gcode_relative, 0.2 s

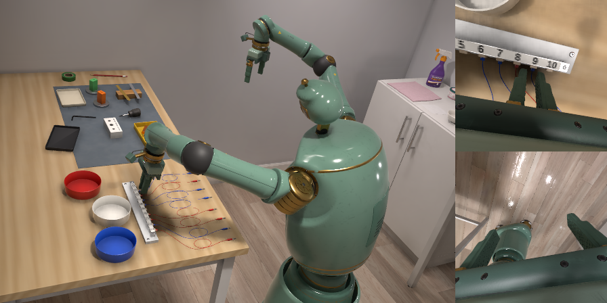R 580 -355 1056, 0 0 -100, 0 -100 0, 110. L 621 304 829, 10 15 -98, 80 -60 -1, 15. Camera -174 1454 1912, 34 -77 -54, -86 -49 16

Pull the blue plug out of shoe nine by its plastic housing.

T1 G91 G1 X-0.1 Y0.0 Z0.0
T2 G91 G1 X1.0 Y1.1 Z-4.7
